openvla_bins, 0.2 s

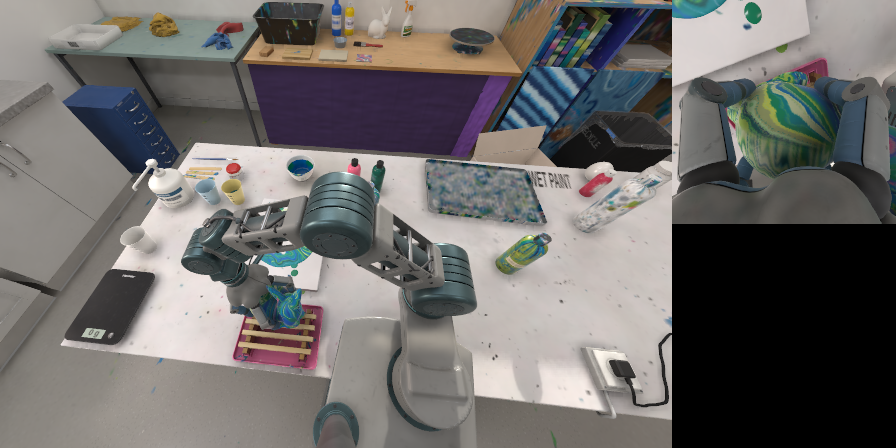R -176 213 654, 27 62 74, 32 66 -68, 104, tips 0 -61 157, 64 0 158, 0 62 157, -61 0 158. Base. Head 14 56. Camera 775, 0 -56 -83

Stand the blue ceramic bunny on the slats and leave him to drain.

128 147 116 127 113 105 142 128 128 128 128 128 128 128 128 128 128 128 128 128 128 128 128 128
